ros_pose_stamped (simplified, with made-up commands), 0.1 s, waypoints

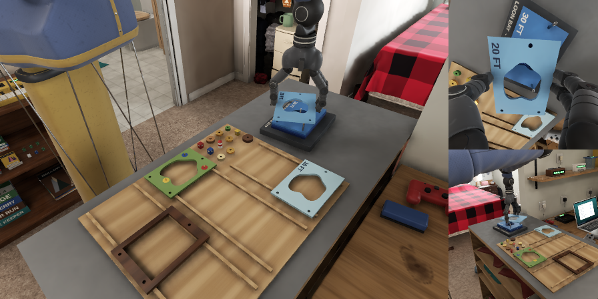R 808 79 980, 1 1 -100, 98 18 1, 113, tips 0 -70 177, 15 66 178, -15 66 178. Camera 953 -728 1438, -35 69 -63, 91 42 -4
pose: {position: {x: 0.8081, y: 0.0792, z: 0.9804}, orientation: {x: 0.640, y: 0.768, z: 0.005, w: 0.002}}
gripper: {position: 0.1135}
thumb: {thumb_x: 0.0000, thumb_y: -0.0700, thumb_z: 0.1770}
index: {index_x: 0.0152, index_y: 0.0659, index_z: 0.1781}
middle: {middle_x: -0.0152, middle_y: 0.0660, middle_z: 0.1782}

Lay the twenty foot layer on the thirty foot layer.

pose: {position: {x: 0.8198, y: 0.1253, z: 0.9732}, orientation: {x: 0.757, y: 0.654, z: 0.008, w: 0.002}}
gripper: {position: 0.0986}
thumb: {thumb_x: 0.0000, thumb_y: -0.0360, thumb_z: 0.1760}
index: {index_x: 0.0152, index_y: 0.0387, index_z: 0.1779}
middle: {middle_x: -0.0152, middle_y: 0.0388, middle_z: 0.1780}
